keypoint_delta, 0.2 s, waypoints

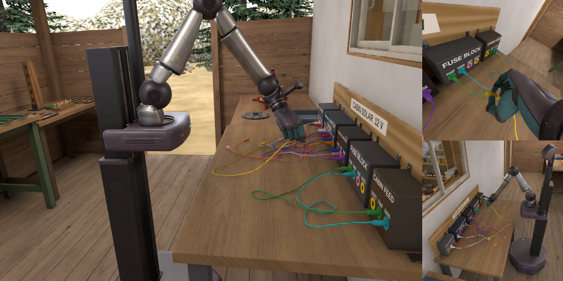R 299 354 999, 33 94 5, 14 0 -99, 2, tips 18 34 106, 18 57 109, 7 45 63, -10 43 56, -22 42 51. Base. Camera 1309, -2 32 95, 100 5 0

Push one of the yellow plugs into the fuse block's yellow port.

R527566388506500474496500483t502516491i504485490m500500500r500499501l500500500 B500500500
